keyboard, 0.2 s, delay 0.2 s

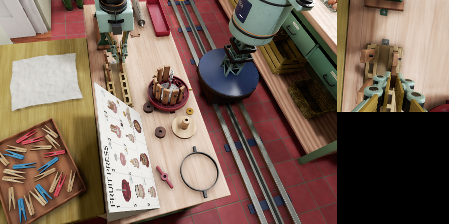R -133 698 654, 0 100 0, 97 0 23, 9. Camera 816, 9 87 49, 99 -11 0

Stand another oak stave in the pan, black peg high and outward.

> d23 r20 w19 q6 x9
